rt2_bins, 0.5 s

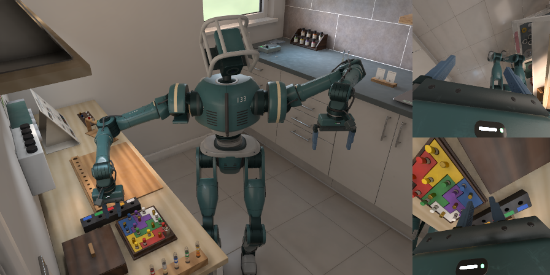R 447 -448 109, 0 0 -100, 25 -97 0, 36. L 343 379 357, 0 0 -100, 0 -100 0, 110. Base. Camera 1386 20 1013, -86 -8 -51, -6 100 -4

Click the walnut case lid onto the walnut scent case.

0 128 128 128 128 128 128 173 128 128 128 128 128 128 0 171 162 157
